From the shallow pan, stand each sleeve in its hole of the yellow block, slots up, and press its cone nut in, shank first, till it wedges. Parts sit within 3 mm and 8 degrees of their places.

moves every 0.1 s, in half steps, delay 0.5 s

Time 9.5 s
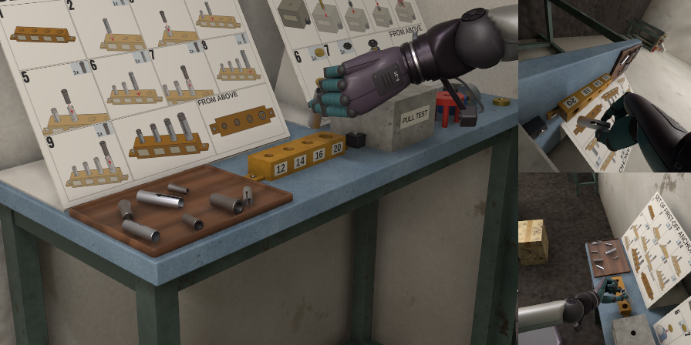C520 R525565513436525572434531431006t516532624i515563626m507545564r490542557l479541552e646517448

R500496500478504475500e459418511
R500496500475506472500e455414509
R500498500473506470500
R500498502473508470500
R500498502473506470500
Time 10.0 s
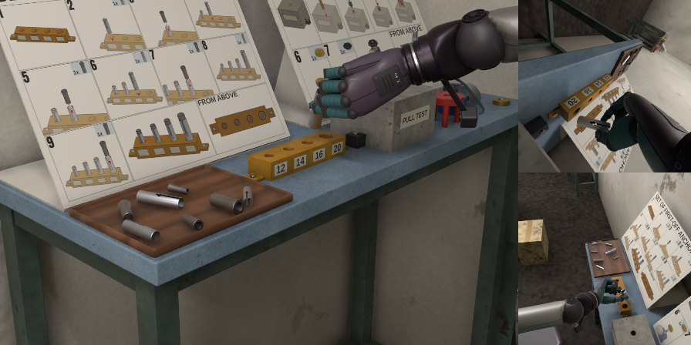C520 R525566513436527572435531431006t516532624i516562625m507545566r490542558l479541553e644514449

R500500502475506472500
R500502502480504479500
R500504500
R500506500
R500506498500502498500
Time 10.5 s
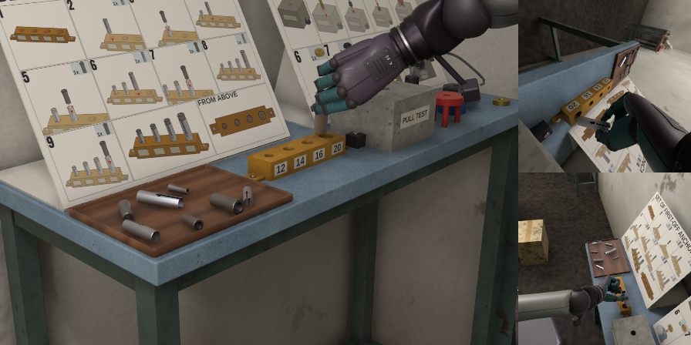C520 R526566513445547569438531428006t516532624i516562625m507545566r490542558l479541553e637501450

R499506496
R497504494500500500500t501506499m500499501r500500501l500500501
R497502496494500503500t501507498i501493498
R500500500489500510500t501508498i501492498m500500499r500500499l500500499
R507500505480500517500t501509497i501491497m500501498r499501498
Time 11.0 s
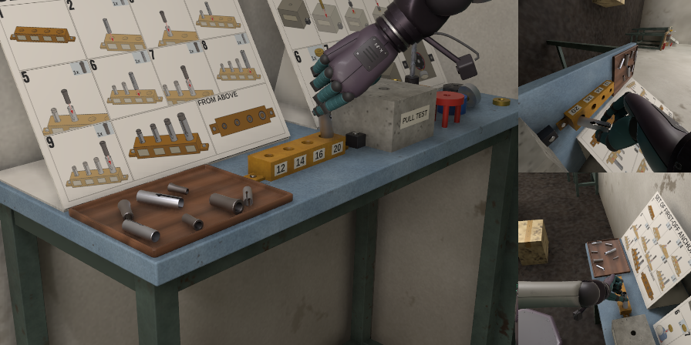C520 R526567514454562563440530426006t515532624i515562625m507545566r490542558l479541553e628491452

R512500512473500522500t502510497i502490497m500501498l500501498
R515502516470500527500t503511497i502489497m500501498r500501498
R515504518470500525500
R512504514477500520500l500500499
Rm500500499
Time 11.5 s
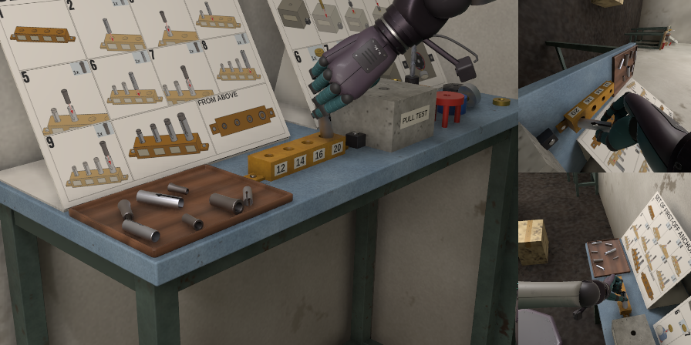C520 R526568513453563562439527426006t515532624i515562625m507544566r490542558l478541553e629494452

hold
hold
hold
R500496498
R500492498502500498500
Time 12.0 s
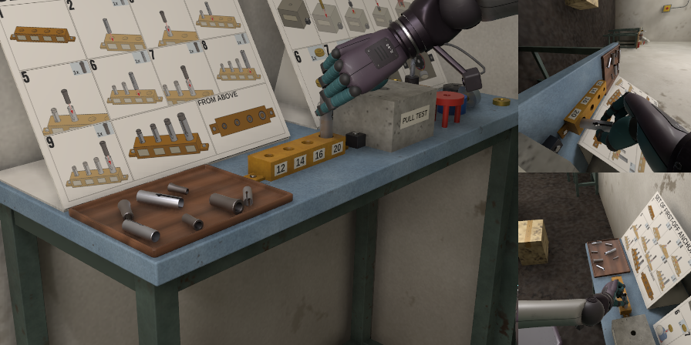C520 R528568516443565550437504423006t515533624i516562626m507545563r490543556l478542551e634506455

R495490495506500489500
R488488490511502478500t502508498i501490497
R483488484515502469500t501505499i500494498
R481490483517502465500t500504499i500495498m500499502r500500501l501500501
R483492484515502469500m500499503r500499502l501499502
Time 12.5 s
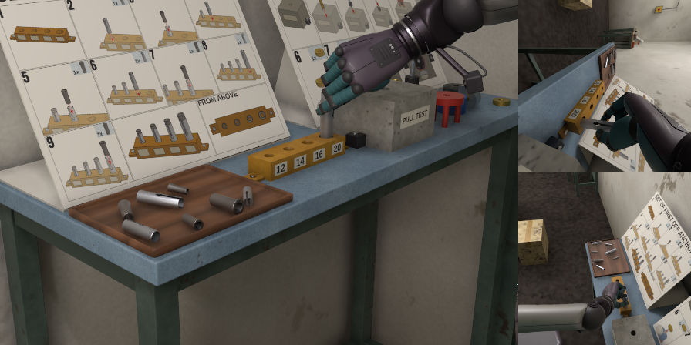C520 R528568516442565549437502423006t515533624i516562626m507545563r490543556l478542551e634507455

R488492488514502475500m500499503
R493494491510502484500r500499502l500499502
hold
hold
hold
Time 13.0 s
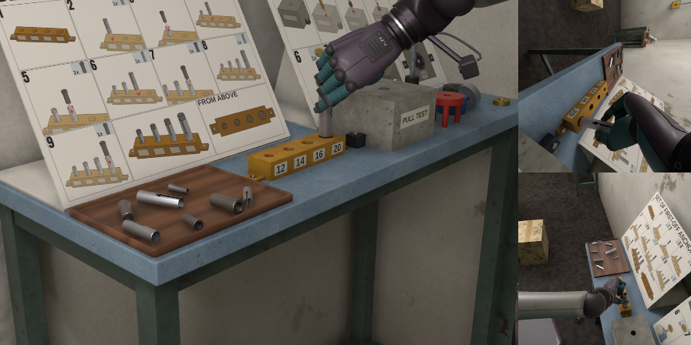C520 R526567515453569555437518424006t516532624i515562625m507545564r490543557l478542551e626493454

hold
R502500498508500497500
R504502497513498494500
R504504497
R504506497
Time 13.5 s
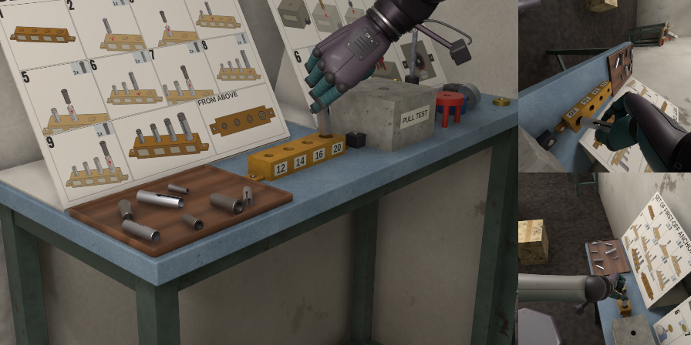C520 R525566514460570559439527426006t516532624i515562625m507544566r490542559l478540554e623488452

R502506498
R502506498502500500500
R499504496
R497502494
R497500496495500505500t499505499m500500501
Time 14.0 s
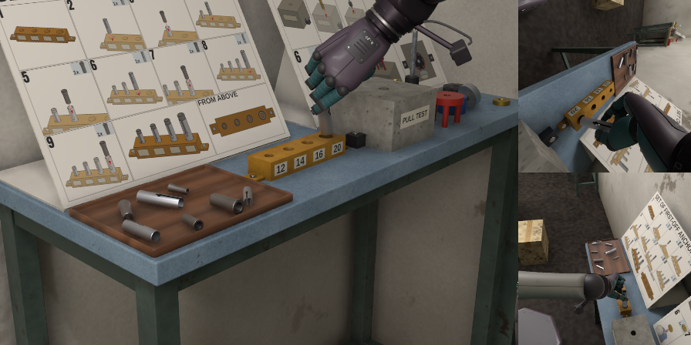C520 R525567514461568562440533427006t516532624i515562625m507544566r490542559l478540554e622486452

R500500498489500510500
R507498505480500517500
R514498512473500522500
R517500516470500527500
R517502518470500527500
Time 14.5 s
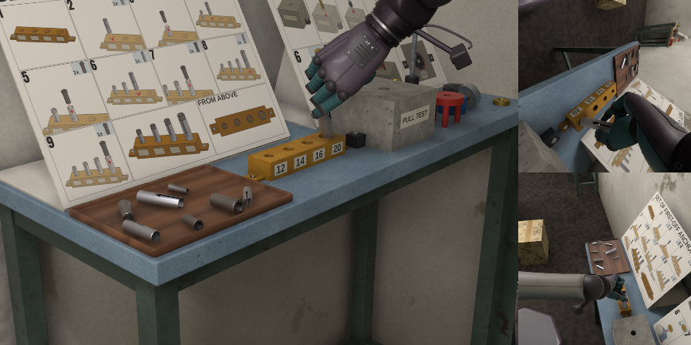C520 R525568513461568562440533427006t516532624i515562625m507544566r490542559l478540554e622486452

R512502512479500520500
hold
hold
hold
hold
